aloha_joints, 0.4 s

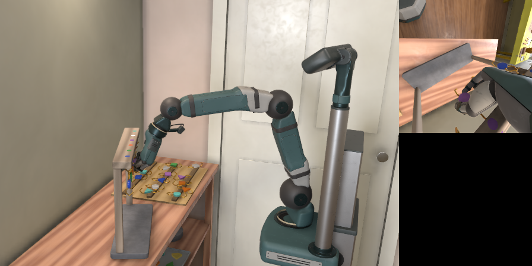R joints -27 10 89 50 -102, 580 227 243, 74 -28 -61, -20 77 -60, 13, tips 16 27 124, 15 66 125, 7 44 69. Torso joints 468. Base. Camera -97 1491 798, 32 -90 -30, -94 -34 3
[-0.475, 0.166, 1.549, 0.868, -1.783, 0.13, 0.016, 0.027, 0.124, 0.015, 0.066, 0.125, 0.007, 0.044, 0.069, 0.468, 0.000, 0.000, 0.000]

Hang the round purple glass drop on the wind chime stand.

[-0.476, 0.167, 1.548, 0.869, -1.782, 0.19, 0.016, 0.024, 0.124, 0.015, 0.070, 0.126, 0.007, 0.044, 0.069, 0.468, 0.000, 0.000, 0.000]
